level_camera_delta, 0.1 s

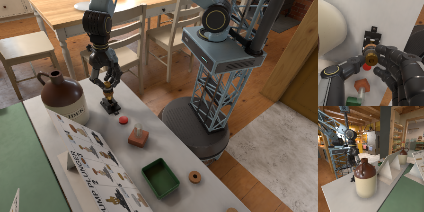R -203 604 722, 0 100 1, 68 0 73, 28, tips 0 -25 176, 30 18 177, 0 26 179, -30 18 177. Camera 767, 5 72 69, 100 -7 0

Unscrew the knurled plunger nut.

R501501500500508500501t500500500i500502500m500501500r500502500
